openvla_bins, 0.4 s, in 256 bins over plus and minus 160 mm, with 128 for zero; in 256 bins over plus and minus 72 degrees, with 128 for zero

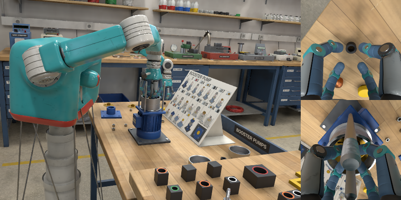R 3 -18 1183, -7 96 27, -34 -28 90, 28, tips 0 -21 122, 20 0 123, 0 21 123, -21 0 123. L 94 -19 1751, -7 96 28, 94 -3 34, 38, tips 0 26 123, 25 0 123, 0 -25 123, -26 0 123. Base. Camera 498, 7 -96 -27

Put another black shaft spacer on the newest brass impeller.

128 128 128 128 128 128 63 128 127 129 128 128 128 128 128 128 128 128 128 127 132 127 128 128 129 77 128 128 128 128 128 128 128 128 128 128 128 128 128 128 128
